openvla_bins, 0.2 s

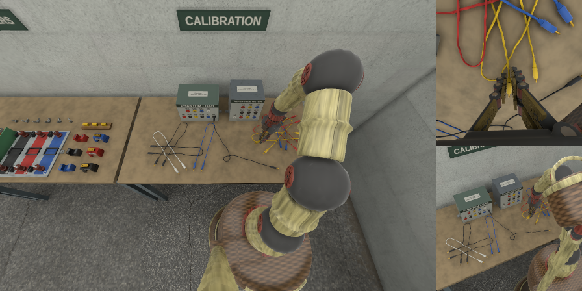R 271 -41 1009, -7 50 86, 51 76 -40, 8. Base. Camera 925, 0 -47 -88

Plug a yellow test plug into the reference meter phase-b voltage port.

120 118 122 128 156 180 0 128 128 128
